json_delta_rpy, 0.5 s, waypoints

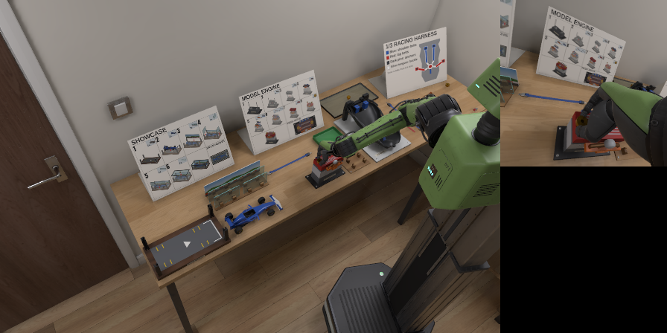R 288 -454 145, 19 0 -98, -1 -100 0, 8, tips 14 30 124, 16 63 125, 6 43 67, -10 41 59. Base. Camera 747 606 1447, -9 -63 -77, -99 14 0

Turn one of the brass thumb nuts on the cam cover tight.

{"arm": {"position": {"x": -0.3, "y": 1.4, "z": 0.3}, "rotation": {"roll": -0.1, "pitch": -0.6, "yaw": -33.8}, "grip": 0.00, "thumb": {"thumb_x": 2.4, "thumb_y": 5.4, "thumb_z": -1.1}, "index": {"index_x": 0.4, "index_y": -6.9, "index_z": -2.0}, "middle": {"middle_x": 0.0, "middle_y": 1.0, "middle_z": -4.0}, "ring": {"ring_x": 0.0, "ring_y": 3.0, "ring_z": -3.4}}}
